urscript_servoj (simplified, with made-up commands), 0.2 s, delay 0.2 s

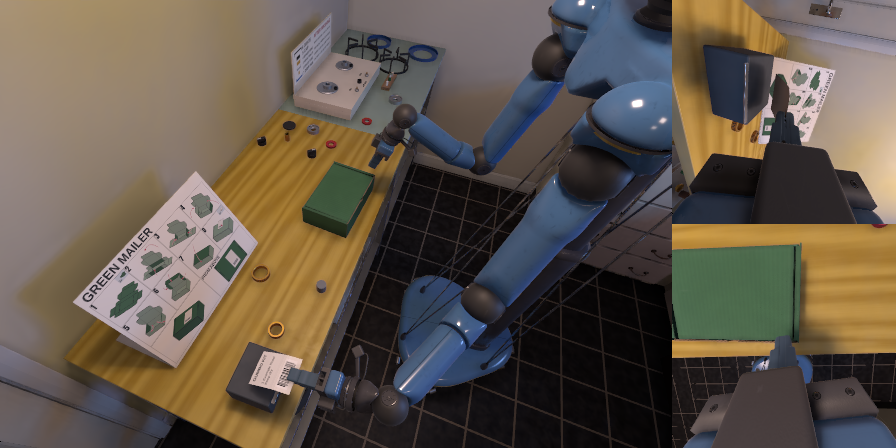R joints -6 5 119 -1 -104 7, 504 -175 151, 34 1 -94, -2 -100 -2, 0. L joints 55 20 70 75 -62 7, 567 583 156, 97 -10 -24, 24 -2 97, 0. Torso joints 828. Base. Camera 449 783 1003, 11 -61 -79, -97 -22 3
right: servoj([-0.1081, 0.0789, 2.0751, -0.0247, -1.8124, 0.1262])
right: rq_move(255)
left: servoj([0.9618, 0.3462, 1.2217, 1.3006, -1.0828, 0.1308])
left: rq_move(254)
set_torso([0.828])
set_base([0.000, 0.000, 0.0000])

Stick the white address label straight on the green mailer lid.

right: servoj([0.0716, 0.2032, 1.8913, 0.3119, -1.7870, 0.1113])
left: servoj([0.8833, 0.1426, 1.4661, 1.3253, -1.0322, 0.1612])
left: rq_move(255)
set_base([0.000, 0.000, 0.0004])
